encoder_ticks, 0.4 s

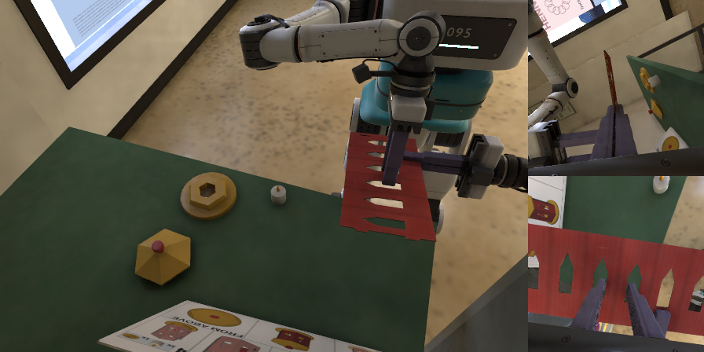R joints 101 33 -76 109 -92 101 -15, 466 -113 191, 31 0 -95, -95 0 -31, 37. L joints 39 40 -55 113 128 -34 2, 389 -73 154, 0 -100 0, 31 0 -95, 1. Torso joints 322. Base. Camera 950 -211 755, -59 -20 -78, -23 97 -6
3196,2423,1182,3290,998,3199,1878,37,2494,2502,1420,3333,3502,1663,2071,1,322,0,0,2048

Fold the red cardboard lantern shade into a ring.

3223,2422,1179,3285,1022,3203,1879,45,2493,2503,1421,3334,3503,1663,2070,0,322,0,0,2048
